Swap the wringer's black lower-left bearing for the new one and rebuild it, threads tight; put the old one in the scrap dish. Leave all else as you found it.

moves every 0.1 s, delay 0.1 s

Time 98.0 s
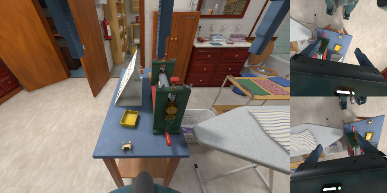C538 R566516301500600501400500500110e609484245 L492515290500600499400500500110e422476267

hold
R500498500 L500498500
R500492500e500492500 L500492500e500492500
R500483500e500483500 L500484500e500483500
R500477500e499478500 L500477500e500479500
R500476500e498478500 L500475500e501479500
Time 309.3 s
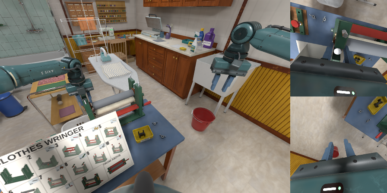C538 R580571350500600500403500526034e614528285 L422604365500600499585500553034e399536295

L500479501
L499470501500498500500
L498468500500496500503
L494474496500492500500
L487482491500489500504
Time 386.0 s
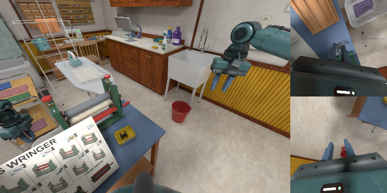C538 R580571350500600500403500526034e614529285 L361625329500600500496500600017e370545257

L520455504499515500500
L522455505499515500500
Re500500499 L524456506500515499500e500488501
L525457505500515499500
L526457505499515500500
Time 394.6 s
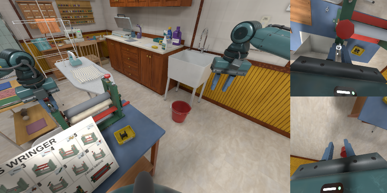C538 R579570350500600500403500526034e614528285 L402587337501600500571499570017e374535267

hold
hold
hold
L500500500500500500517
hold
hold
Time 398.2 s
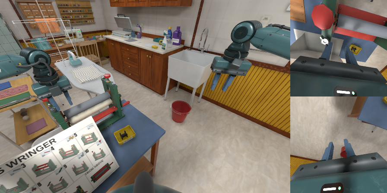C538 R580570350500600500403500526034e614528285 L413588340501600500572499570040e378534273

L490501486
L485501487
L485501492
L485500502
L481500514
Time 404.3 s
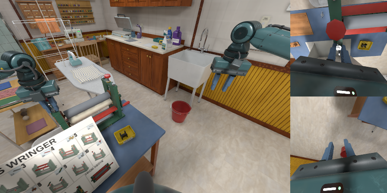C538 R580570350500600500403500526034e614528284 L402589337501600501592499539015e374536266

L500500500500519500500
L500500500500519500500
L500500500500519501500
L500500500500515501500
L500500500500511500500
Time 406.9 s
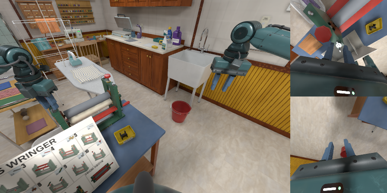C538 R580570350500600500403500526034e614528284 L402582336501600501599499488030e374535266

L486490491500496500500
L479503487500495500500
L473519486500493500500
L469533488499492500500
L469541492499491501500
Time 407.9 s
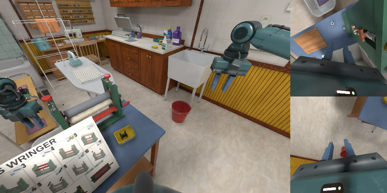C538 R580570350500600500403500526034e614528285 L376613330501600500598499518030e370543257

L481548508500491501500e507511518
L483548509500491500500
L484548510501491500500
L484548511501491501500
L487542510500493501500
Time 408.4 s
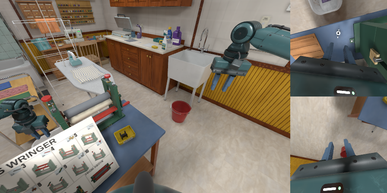C538 R580570350500600500403500526034e614528284 L366640336500600500594500535033e376552269

L491533509500494500500
L495520506501496500500
L498507502
hold
L500499501
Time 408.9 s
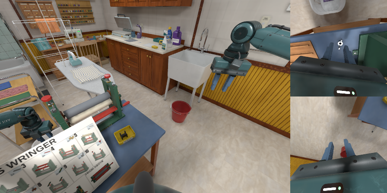C538 R580570350500600500403500526034e614528285 L364650338500600500591500541033e380559275

hold
hold
L500500500
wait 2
L502507500
L505515501
L504518502
L502517501
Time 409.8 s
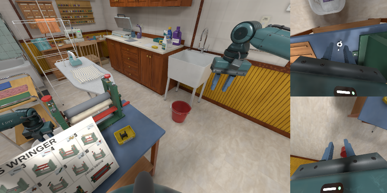C538 R580570350500600500403500526034e614528285 L365654339500600500591500541033e383562277

L500511500
L500504500499500501500
hold
L501500500500500500476
L500500500
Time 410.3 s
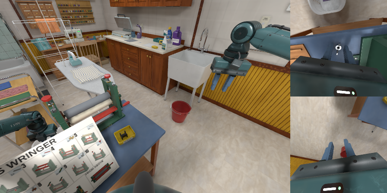C538 R580570350500600500403500526034e614528284 L365658339500600499591501541033e385564278

hold
hold
hold
hold
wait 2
L500489500
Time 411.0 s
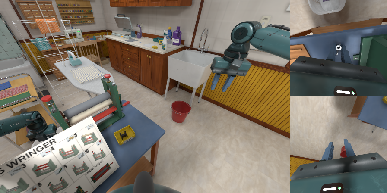C538 R580570350500600500403500526034e614528284 L365658339500600500591500541017e385564278

L500476500500498500500
L499461500500496500500
L500451500500495500500
L501447500500494500500
L501446500500493500500
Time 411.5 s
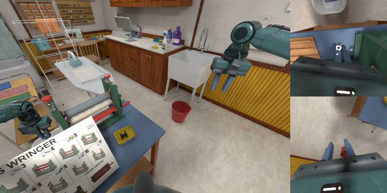C538 R580570350500600500403500526034e614528284 L365636339499600500588501547017e377552271

L501446501500493499500e491477488
L501446501500494499500e493477491
L502446502499494500500
L503446503499494500500
L504447505500494500500
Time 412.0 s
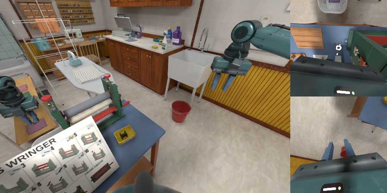C538 R580570350500600500403500526034e614528285 L366605340500600500582500557017e373540266

L506447506500493500500
L511452511500494500500
L516459516500495500500
L523470522500495500500
L527482526500495500500
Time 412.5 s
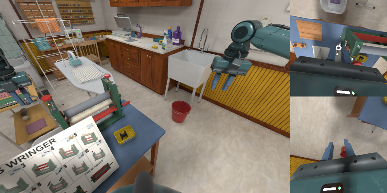C538 R580570350500600500403500526034e614528285 L374581347500600500575500566017e377533272

L524494523500496500500
L518501517500497500500
L512502512500498500500
L508502508
L504501504
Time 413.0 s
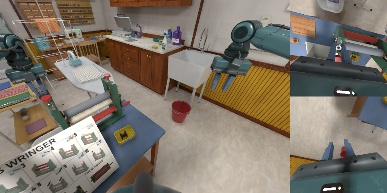C538 R580570350500600500403500526034e614528285 L383580356500600499571501570017e384531281

hold
L500500500
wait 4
L499501500
L499503501
L499505502
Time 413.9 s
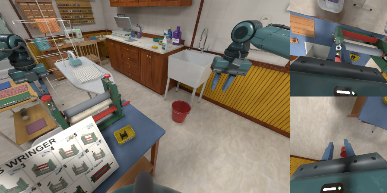C538 R580570350500600500403500526034e614528285 L383581356500600499571500570017e384532281

L500505503
L500505502
L500505501501499499500
L499506500
L499506500500500500500
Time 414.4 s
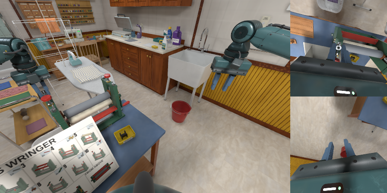C538 R580570350500600500403500526034e614528285 L383584357501600500571499571017e384533282

L500505501
L501505501
L500506500
L500506499
L500504500
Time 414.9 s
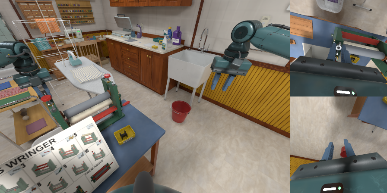C538 R580570350500600500403500526034e614528285 L383587357501600500571500570017e384534282

hold
hold
L500502500500500500517
hold
hold
hold
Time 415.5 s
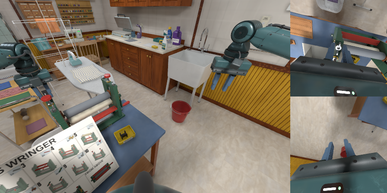C538 R580570350500600500403500526034e614528284 L383587357500600500571500570033e384534282

L500499500500500500506
L502499494
L505499487
L504499484
L502500486
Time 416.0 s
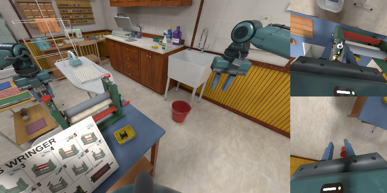C538 R580570350500600500403500526034e614528285 L384587352500600500571500570040e381534277

L496500487
L489500486
L485500489
L485500495
L484501506e504496506
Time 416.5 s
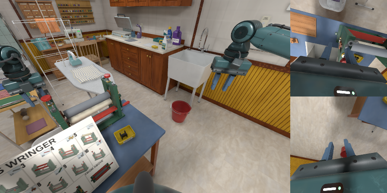C538 R580570350500600500403500526034e614528285 L379587347500600500571500570040e377535272

L480501518
L484500520
L494501516
L504500514500500500500
L512500515
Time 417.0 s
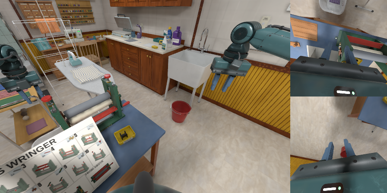C538 R580570350500600500403500526034e614528284 L373588355501600500571500570039e384535281

L515500512
L514500505
L515500493
L520499482
L516499480
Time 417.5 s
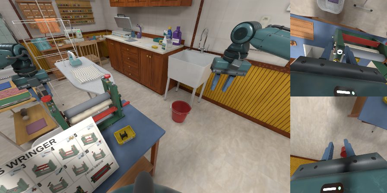C538 R580570350500600500403500526034e614528284 L381588356500600500571500570040e382534279

L507500484
L496501487
L488501486
L485501488
L486500495
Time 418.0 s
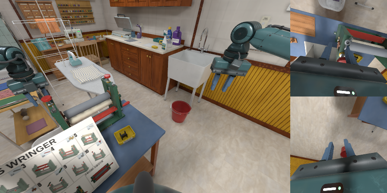C538 R580570350500600500403500526034e614528285 L381588347501600500571500570040e377535272

L484500507
L479500518
L484500519
L494501515
L504500514
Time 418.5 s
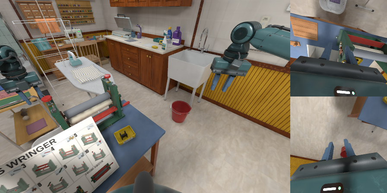C538 R580570350500600500403500526034e614528284 L373588353501600499571500570040e382535279

L512500515
L515500512
L514500505
L516500494
L520500483
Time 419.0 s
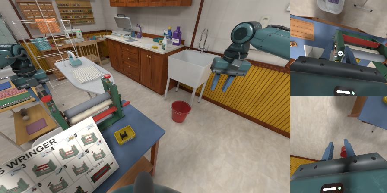C538 R580571350500600500403500526034e614528284 L379588358501600499571500570039e384535282

L517500480
L507500484
L496500486
L488501485
L485501488
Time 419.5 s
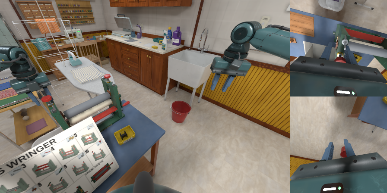C538 R579571350500600500403500526034e614528284 L382588348501600500571500570040e377535273

L485500495
L483500507
L480501518
L484501519
L493500515
